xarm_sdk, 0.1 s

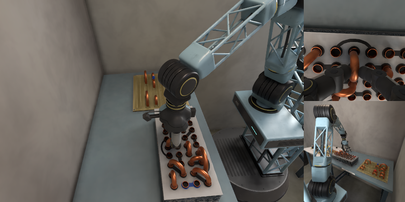R 607 282 148, 1 -6 -100, 1 -100 6, 9, tips 0 -17 175, 30 100 175, 0 16 177, -30 95 176. Base. Camera 684 685 694, -1 -75 -66, -100 6 -5
arm.set_servo_cartesian([606.9, 282.5, 147.8, 176.5, -0.4, 0.6])
arm.set_gripper_position(49)
arm.move_thumb(0.0, -16.6, 175.3)
arm.move_index(30.3, 99.6, 174.7)
arm.move_middle(0.0, 15.6, 177.5)
arm.move_ring(-30.3, 95.3, 176.0)
base.move(0.0, 0.0, 0.0)

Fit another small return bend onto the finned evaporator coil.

arm.set_servo_cartesian([607.9, 281.9, 144.4, 175.9, -0.4, 0.6])
arm.set_gripper_position(0)
arm.move_thumb(0.0, 8.0, 163.3)
arm.move_index(30.3, 98.9, 174.8)
arm.move_middle(0.0, -21.4, 156.5)
arm.move_ring(-30.3, 95.9, 175.7)
